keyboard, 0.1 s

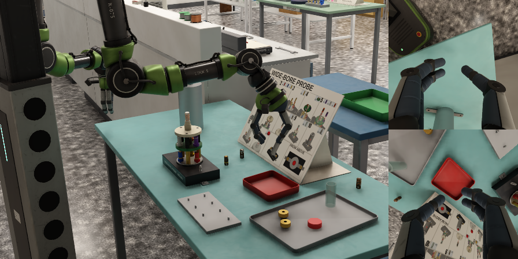R 195 578 1472, -2 100 1, -96 -2 27, 31, tips 0 -24 145, 12 23 147, -12 23 146. L -376 656 2083, 0 100 0, 3 0 100, 30, tips 0 24 145, 12 -23 146, -12 -22 146. Base. Camera 1511, -2 34 94, 100 5 0

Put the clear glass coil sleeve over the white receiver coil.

R> d19 f4 s14
